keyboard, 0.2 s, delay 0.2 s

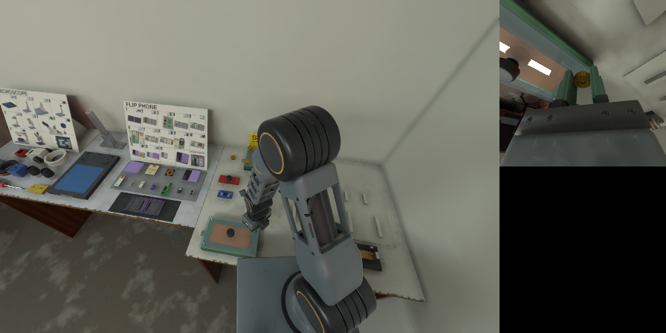R 25 722 306, 0 100 0, 75 0 66, 25. Base. Camera 1583, 0 77 64, 100 0 0

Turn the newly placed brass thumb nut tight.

> z15
